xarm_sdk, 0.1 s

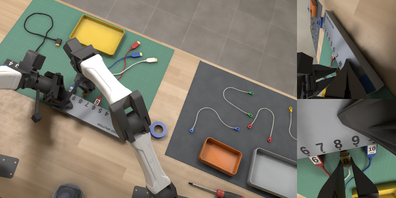R 391 52 19, 23 -4 -97, 22 97 1, 19. L 310 90 32, 10 -83 -55, -8 54 -84, 0. Camera -84 -133 1101, 42 -4 -91, 20 -97 14
right.set_servo_cartesian([391.4, 51.9, 18.7, 179.5, 13.7, 167.0])
right.set_gripper_position(215)
left.set_servo_cartesian([310.1, 89.7, 31.6, -123.2, -0.7, -172.5])
left.set_gripper_position(0)

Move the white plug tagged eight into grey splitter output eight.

right.set_servo_cartesian([388.1, 51.8, 17.9, 179.7, 13.5, 167.1])
right.set_gripper_position(158)
left.set_servo_cartesian([310.1, 89.7, 31.6, -123.3, -0.7, -172.6])
